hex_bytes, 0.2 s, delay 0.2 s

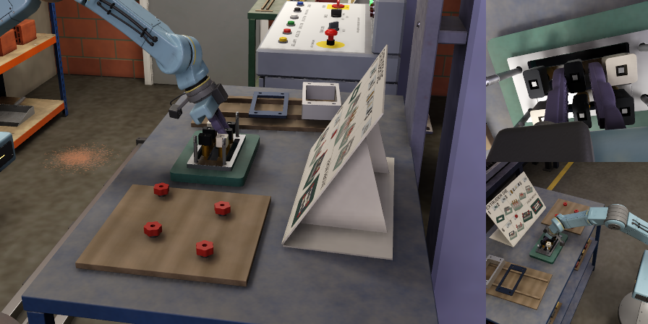R -38 538 1310, 51 86 -8, -18 1 -98, 21. Base. Camera 615, 0 43 90, 100 0 0

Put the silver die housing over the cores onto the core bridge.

87480273C800800800B5D800800800
